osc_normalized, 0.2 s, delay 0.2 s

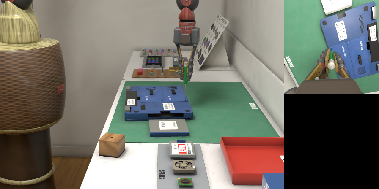R 715 17 135, -1 0 -100, -100 -1 1, 13. Base. Camera 939 -1522 511, -24 93 -28, 97 25 -1

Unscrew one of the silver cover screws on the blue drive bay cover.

[0.003, 0.002, 0.000, 0.004, 0.009, -0.028, 1.00, 0.000, 0.000, 0.000]
